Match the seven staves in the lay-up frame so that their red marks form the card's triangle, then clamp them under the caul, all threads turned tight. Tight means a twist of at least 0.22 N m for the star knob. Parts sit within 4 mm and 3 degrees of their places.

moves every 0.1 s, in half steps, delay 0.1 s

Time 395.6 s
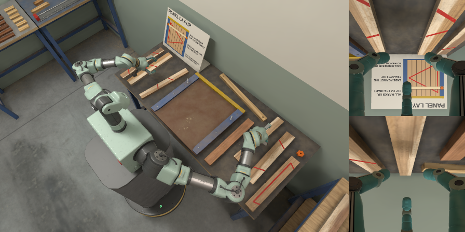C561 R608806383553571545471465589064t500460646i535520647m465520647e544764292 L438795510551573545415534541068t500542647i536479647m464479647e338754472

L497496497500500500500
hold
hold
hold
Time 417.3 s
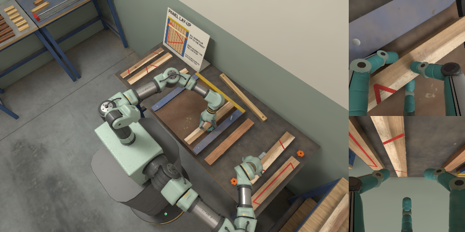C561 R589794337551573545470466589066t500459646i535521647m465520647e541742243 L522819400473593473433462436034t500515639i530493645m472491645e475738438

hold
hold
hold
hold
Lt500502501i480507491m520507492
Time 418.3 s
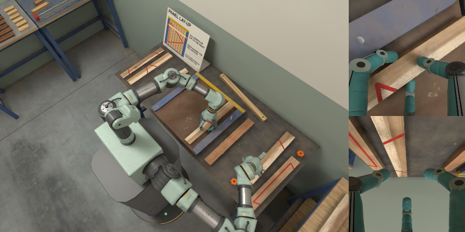C561 R589794337551573545470466589066t500459646i535521647m465520647e541742243 L524819401475593473432463436053t500534646i533489646m468487646e475739438

L504486520473500476500i500492500m499495500
L507484522468500472500i498496500m501498500
L512484516471500475500
L516488503479500481500
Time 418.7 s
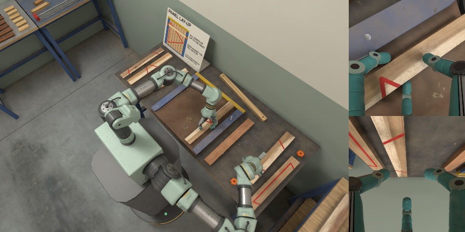C561 R589794337551573545470466589066t500459646i535521647m465520647e541742243 L525817403484591463429463441062t500539647i535480647m466480646e470741445

L521492489
L524494479
L527496473m501500500
L525498474m502500500
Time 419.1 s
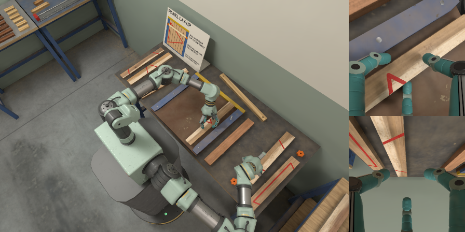C561 R589794337551573545470466589066t500459646i535521647m465520647e541742243 L529816402491589454426463444062t500539647i534481647m465481647e469744445

L517498480
L508494491m503500500
L497482497503500503500
L490466505509500508500
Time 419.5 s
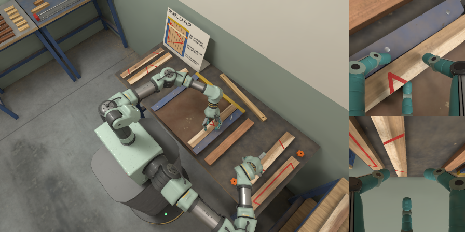C561 R589794337551574545470466589066t500459646i535521647m465520647e541742243 L532816399491588454426463444062t500539647i534481647m466481647e471744443

L490450505517500515500m503500499
L492440501525500520500m501500500e533448462
L494432498531500525500e542448446
L495432496533500526500m499500500e544458438
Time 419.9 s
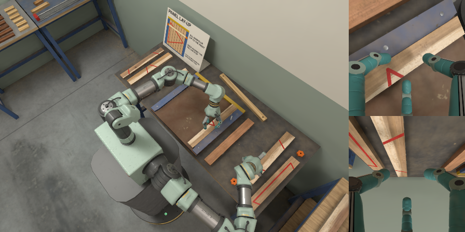C561 R589794338551573545470466589066t500459646i535521647m465520647e541742243 L531810400485591460428463441060t500539647i534481647m468481646e473739441

L495450496524500521500m499500500e533468447
L496470499e523484465
Le510498482
hold
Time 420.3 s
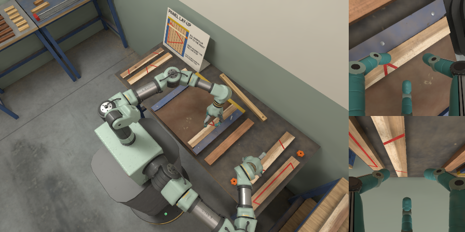C561 R589795337551574545470466589066t500459646i535521647m465520647e541742243 L531802400474593473432463436061t500539647i534481647m467481647e478733434

hold
hold
R531518474t500497500i503501500m497501500 L465496533508512488500
R566538446501502498500 L435492568514526475500
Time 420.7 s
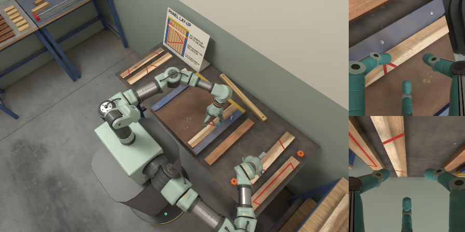C561 R589794338551573545470466589066t500459646i535521647m465520647e541742243 L530801400474593474433463436061t500539647i534481647m467481647e478733433

R598556421 L403488604520538465500
R609560412i501501500m499501500 L390486619523542462500
R609560412500502497500 L383486624526546462500
R604560415 L386486623529546461500
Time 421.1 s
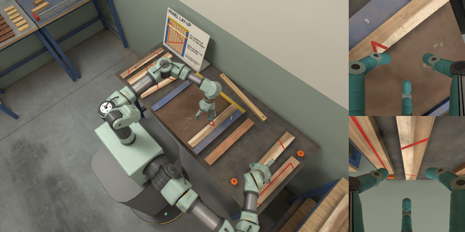C561 R601802328551573545471466589071t500457646i538522647m462521647e540740241 L520801413485598486419480445061t500539647i534481647m467481647e465728450

R575546436 L384486622530548463500
R544528462 L384488622533548465500
L383488624536546468500
R501500496 L385488625538546469500e322530559
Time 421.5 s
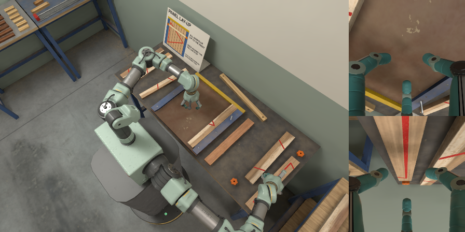C561 R616810317552573545471466589071t500456646i538522647m462522647e540742242 L501799436507600506405508470061t500539647i534481647m467481647e433727470

R496496499500502500500 L386488626541544472500
L386490626542544473500
L389490626544542477500
L390490622543540479500
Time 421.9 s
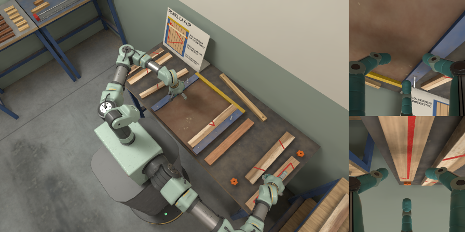C561 R616810317552573544472466590071t500456646i538522647m462522647e540742242 L486798454524595521404526494061t500539647i534481647m467481647e411731476

L394490617540536482500
L395490613539530483500
L399492608536526486500
L403492604533522489500
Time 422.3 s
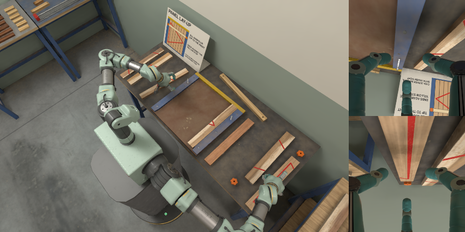C561 R616810317552573544472466590071t500456646i538522647m462522647e540742242 L470796473539586534408535519061t500539647i534481647m467481647e380737474

L407492599529520491500
L410490596528520493500
L430492574522514493500
L455494545
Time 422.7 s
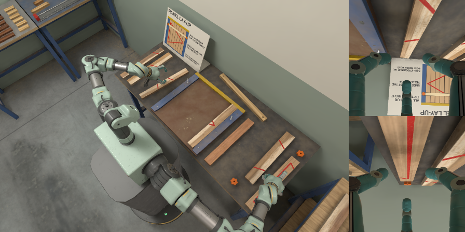C561 R616810317552573544472466590071t500456646i538522647m462522647e540742242 L454795491549576543414535537061t500539647i534481647m467481647e354737463

L480496517507504498500
L493498505
hold
hold
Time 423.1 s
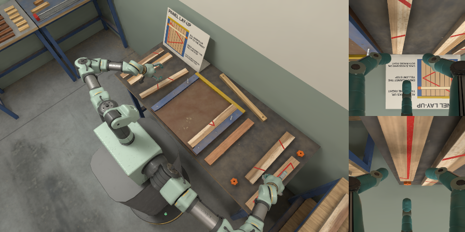C561 R616810317552573544472466590071t500456646i538522647m462522647e540742242 L451794495551573545415534541061t500539647i534481647m467481647e352737462

hold
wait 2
L498500499
hold
hold
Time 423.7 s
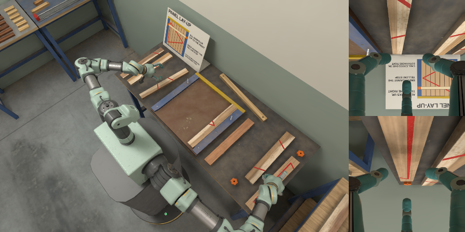C561 R616810317552573544472466590071t500456646i538522647m462522647e540742242 L450795495551573545415534541061t500539647i534481647m467481647e352737462

L498498499
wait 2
R497520500
R497540500
R497552500
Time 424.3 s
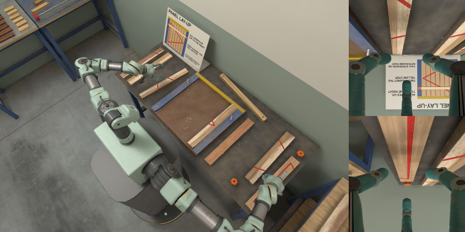C561 R615813317552573544472466590071t500456646i538522647m462522647e540744243 L450795495551573545415534541061t500539647i534481647m467481647e352737462

R498548499
R497540500
R498532499
R497522500
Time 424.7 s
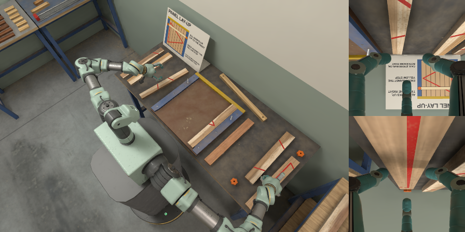C561 R616820317552573544472466590071t500456646i538522647m462522647e541747244 L451795495551573545415534541061t500539647i534481647m467481647e352737462

hold
hold
hold
Rt500504501i496497500m504498500
Rt500511501i490493500m510494500
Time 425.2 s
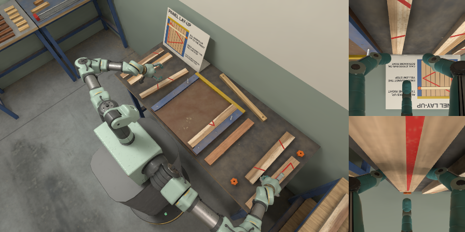C561 R616822317552573544472466590071t500457646i538522647m462522647e541748244 L450795495551573545415534541061t500539647i534481647m467481647e352737462

R498502499t500512500i490493500m510494500
Rt500503499i497498499m503498499
Rt500508497i488492496m509495497
Rt500515494i479486490m517491492
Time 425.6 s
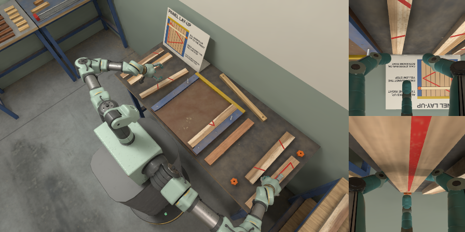C561 R616822317552573544472466590057t500463647i533520648m471517646e541748244 L451795495551573545415534541061t500539647i534481647m467481647e352737462

Rt500518494i476484490m519489492
R497490500500500500500t500520494i475482489m516491493
R497480500t500521494i478479490m509495497
R497460500i482477490m504498499
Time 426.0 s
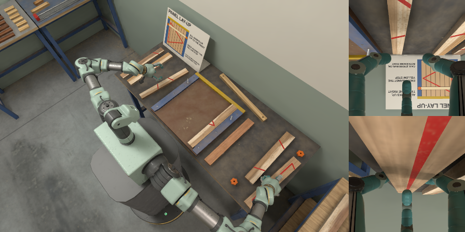C561 R615822317552573544472466590038t500464646i525523645m490506638e541748244 L451795495551573545415534541061t500539647i534481647m467481647e352737462

R498438499t500522493i485475491m501499501
R498414499i486474491
R497398500
R497386500t500521493i486472490
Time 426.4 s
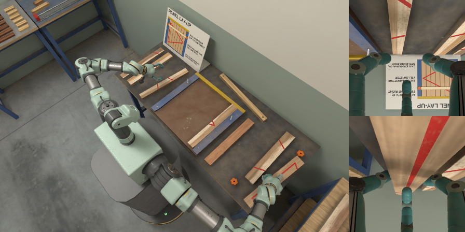C561 R616815317552573544472466590036t500465646i524524645m492505638e541745243 L451795495551573545415534541061t500539647i534481647m467481647e352737462

R496390499
R497416500
hold
R497478500
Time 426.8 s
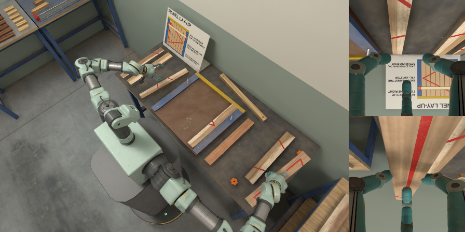C561 R616799317552573544472466590037t500464646i526522646m492505639e539738240 L451795495551573545415534541061t500539647i534481647m467481647e352737462

Ri486472490 L498498499
hold
hold
R469494529
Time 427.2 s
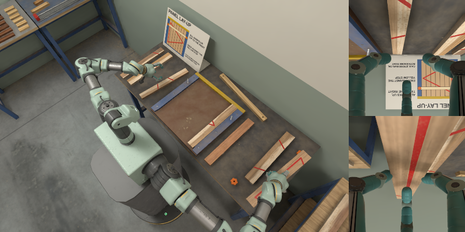C561 R616797317552573544472466590037t500464647i527521646m492505639e539737240 L451795495551573545415534541061t500539647i534481647m467481647e352737462

R441494560
R418494590
R410492599
R406492607i484473489
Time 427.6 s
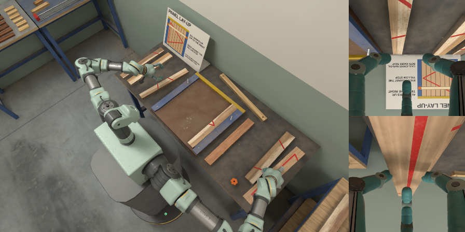C561 R609797324552573544472466590038t500464647i529521647m492505639e539739241 L451795495551573545415534541061t500539647i534481647m467481647e352737462

R403492607500498500500
R399494611
R395496613e542572577
R393496619
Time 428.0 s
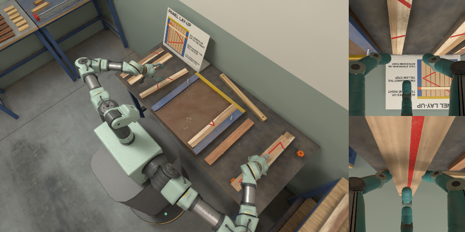C561 R593797343552573544471466590038t500464647i531520647m492505639e545750250 L451795495551573545415534541061t500539647i534481647m467481647e352737462

R391496620500498500500
R390494622501496498500
R391494620
R390494619
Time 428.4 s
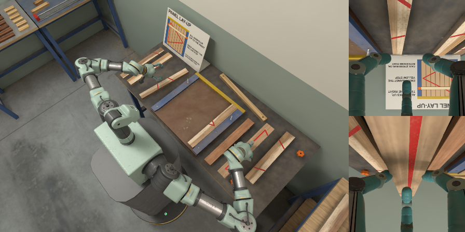C561 R576797362551573545470466589038t500464647i531520647m492505639e552763268 L451795495551573545415534541061t500539647i534481647m467481647e352737462

R390494619500498500500
R390494619500496500500
R391496620
R393496619
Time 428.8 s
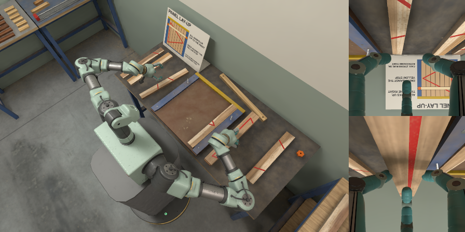C561 R559797381551573546469466589039t500464647i531519647m492505639e555772295 L451795495551573545415534541061t500539647i534481647m467481647e352737462

R393496619500498500500
R391494617500498500500
R391494617
R391494617500496500500
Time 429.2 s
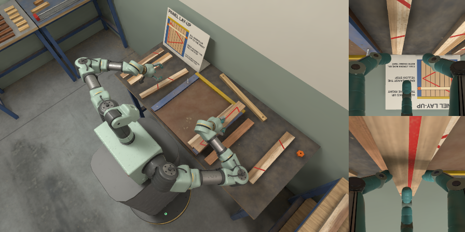C561 R545797398550573546468466588039t500464647i531519647m492505639e553776316 L450795495551573545415534541061t500539647i534481647m467481647e352737462

R391494617e435506656
R391494617
R390496616502496501500
R390494616
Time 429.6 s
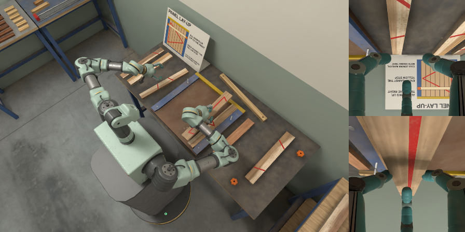C561 R528797417550573547467466588039t500464647i531519647m492505639e544776341 L450795495551573545415534541061t500539647i534481647m467481647e352737462

R390494616
R391496615
R395502610500496500500
R407518597
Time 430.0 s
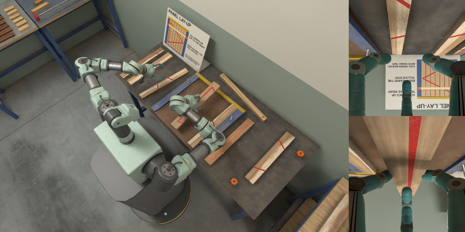C561 R511797436549573547466466588039t500464647i531519647m492505639e530775361 L450795495551573545415534541061t500539647i534481647m467481647e352737462

R419538580
R433556564
R444568552
R459568541
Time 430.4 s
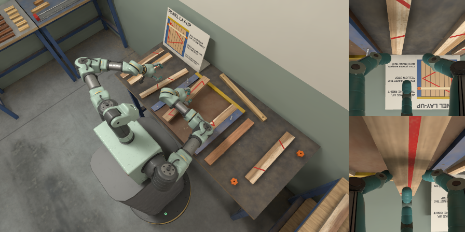C561 R498802451549573547465467587039t500464647i531519647m492505639e516775373 L450795495551573545415534541061t500539647i534481647m467481647e352737462

R472564529
R485554517
R496544507
R506530505
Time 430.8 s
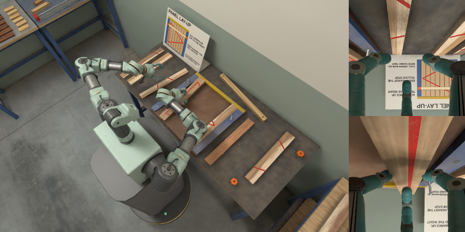C561 R492813457548573548465466587039t500464647i532519647m492505639e509777375 L450795495551573545415534541061t500539647i534481647m467481647e352737462

R510514506
R512506505
hold
hold
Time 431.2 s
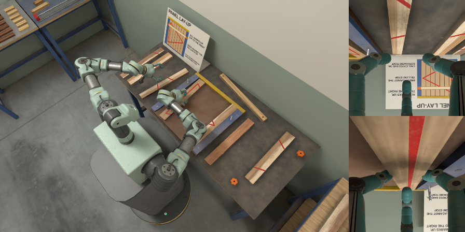C561 R493816458548573548464466587039t500464646i531519647m492505639e509777375 L450795495551573545415534541061t500539647i534481647m467481647e352737462

hold
hold
hold
R500496497500500500500
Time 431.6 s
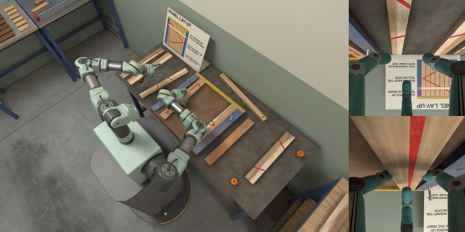C561 R493816459548573548464466587038t500465646i531520647m492505639e509777375 L450795495551573545415534541061t500539647i534481647m467481647e352737462

hold
hold
hold
R498496496
hold
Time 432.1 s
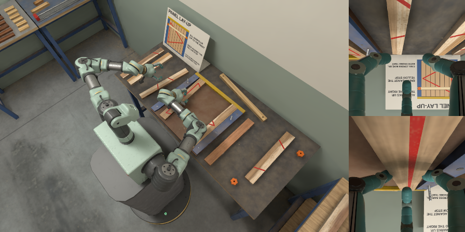C561 R493816459548573548464466587039t500464646i531520647m492505639e509777375 L450795495551573545415534541061t500539647i534481647m467481647e352737462

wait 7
R503502497t500512497i488485495
R504506495503502500500t500501500i499498500
Rt500499500i501501500m499501500
R504504495504502501500t500497500i502501500m497502500
R504500495509500508500t500496500i503500500m496502501
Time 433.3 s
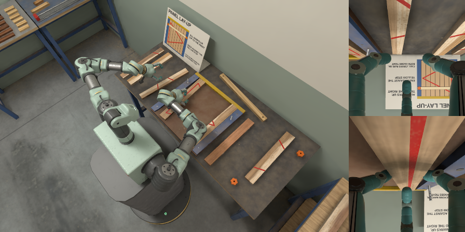C561 R493816459548573549465465587041t500463647i533522647m492505639e509778375 L450795495551573545415534541061t500539647i534481647m467481647e352737462

R507496492517500515500t500493500i506501500m488507504
R506492490524500521500t500495500i506501500m480512506
R508490488529500525500t500499500m479512506
R501492496526500522500i501500500m484509504
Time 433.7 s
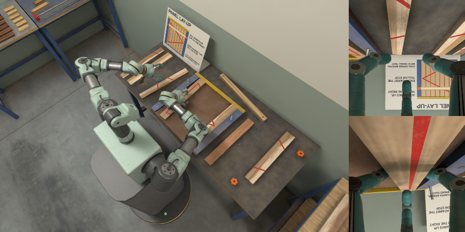C561 R494816458544572554467457584055t500458647i537522647m481511642e513779372 L450795495551573545415534541061t500539647i534481647m467481647e352737462

R495494506520500517500i498498500m491505502
R485496517i497498500m495503501
R480498523
R476500527
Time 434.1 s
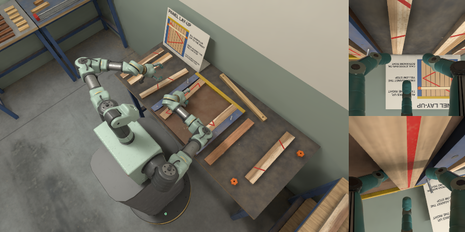C561 R494815459537570562472445579067t500459646i538522647m466520646e516781368 L450795495551573545415534541061t500539647i534481647m467481647e352737462

R478500528t500499500
R482498521
R491496511t500498500
R497486500498500499500e499486510
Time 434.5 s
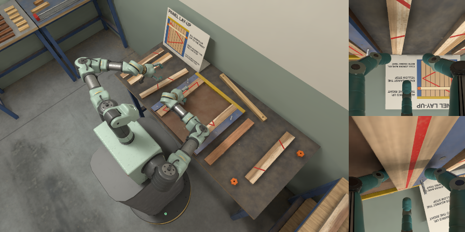C561 R491815463536569562473444578066t500459646i536521647m465521646e512780371 L450795495551573545415534541061t500539647i534481647m467481647e352737462

R502470491494500495500
R502452491485500487500
R499436492477500480500
R495430493473500476500t500501500
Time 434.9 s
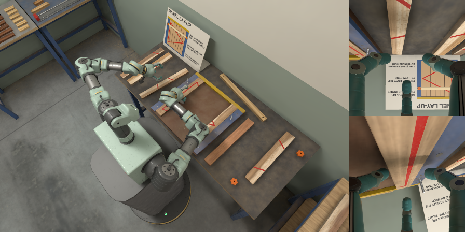C561 R491811463539571559471449581068t500457646i536521647m465521646e511776375 L450795495551573545415534541061t500539647i534481647m467481647e352737462

R494432495471498475500
R495448496479500481500
hold
hold
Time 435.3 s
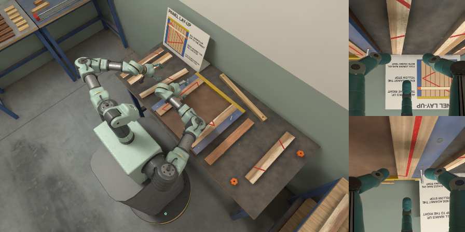C561 R490802463547573549465464587067t500458646i536521647m465521646e506771380 L450795495551573545415534541061t500539647i534481647m467481647e352737462

hold
hold
hold
hold
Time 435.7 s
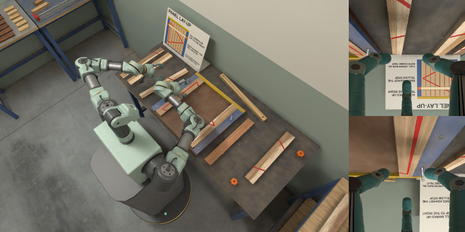C561 R490801463548573548465466587067t500458646i536521647m465521646e506771380 L450795495551573545415534541061t500539647i534481647m467481647e352737462

hold
R500498494
R501498493
hold
R502496494
R501496496
hold
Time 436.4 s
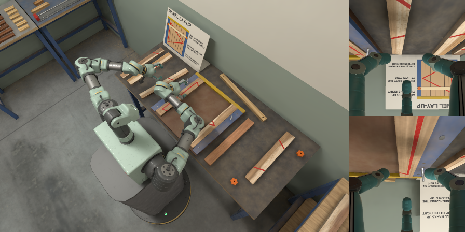C561 R491801462548573548465466587067t500458646i536521647m465521646e506771380 L450795495551573545415534541061t500539647i534481647m467481647e352737462

hold
B500504500
B500514500
B501527500
B501536500
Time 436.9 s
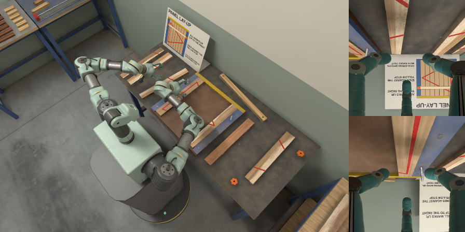C561 R489801464548573549465465587067t500458646i536521647m465521646e505771382 L449794497551573545415533541061t500539647i534481647m467481647e350737463

B501537500
B500530500
B500516500
hold
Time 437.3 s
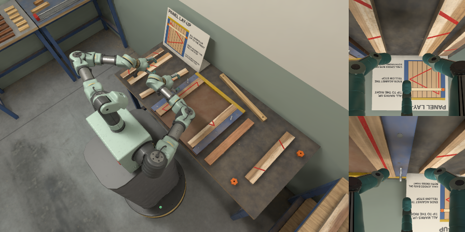C561 R478802477549573548465466587067t500458646i536521647m465521646e495771392 L438796510551573544415535541061t500539647i534481647m467481647e341737474

hold
hold
hold
hold
